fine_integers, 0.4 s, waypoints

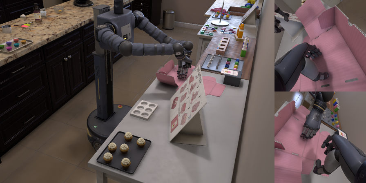R 640 -97 130, 5 1 -100, 16 99 2, 25, tips 16 18 106, 16 74 107, 6 43 73, -10 40 63, -22 39 57. L 574 48 17, 1 -1 -100, -20 98 -1, 63, tips 15 -8 124, 21 -85 125, 4 -86 125, -12 -86 122, -28 -88 109. Base. Camera 1232 -1685 964, -44 74 -52, 85 52 3
64028,-9747,12991,2425,30871,278,2549,1573,1817,10637,1639,7402,10744,646,4329,7329,-986,4046,6307,-2169,3916,5719,57389,4784,1729,-3154,31138,-120,6263,1523,-797,12433,2087,-8500,12525,418,-8620,12546,-1226,-8617,12150,-2764,-8775,10927,0,0,0

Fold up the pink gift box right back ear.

67110,-13616,5879,2585,30634,2313,2737,1551,1737,10662,1626,7658,10742,647,4332,7342,-983,4042,6563,-2069,3914,5901,57149,4948,230,-3260,31268,-73,4770,2089,-1086,12519,2029,-8541,12531,405,-8499,12542,-1232,-8655,12150,-2751,-8799,10891,-3,0,0
